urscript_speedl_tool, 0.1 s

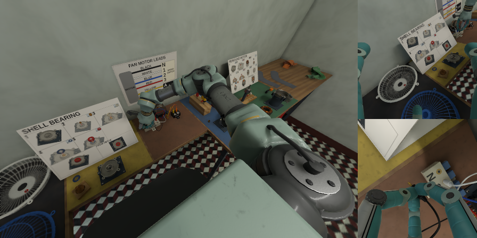R -206 581 470, -26 96 14, 50 1 87, 2, tips 0 -8 142, 9 -2 145, -9 -1 145. L -568 300 -137, 2 25 97, 98 -21 3, 142, tips 0 82 147, 71 -41 147, -71 -41 147. Base. Head -33 48. Camera 675, 0 74 67, 100 0 0

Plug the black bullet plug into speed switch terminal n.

speedl(in_tool([0.030, 0.010, 0.010, -0.68, 0.05, -0.87]), a=5) # right
rq_move(237) # right
set_thumb([0.000, 0.000, 0.000]) # right
set_index([0.000, 0.000, 0.000]) # right
set_middle([0.000, 0.000, 0.000]) # right
speedl(in_tool([0.000, 0.000, 0.000, 0.00, 0.00, 0.00]), a=5) # left
rq_move(0) # left
set_thumb([0.000, 0.000, 0.000]) # left
set_index([0.000, 0.000, 0.000]) # left
set_middle([0.000, 0.000, 0.000]) # left
set_base([0.000, 0.000, 0.00])
set_head([0.00, 0.00])
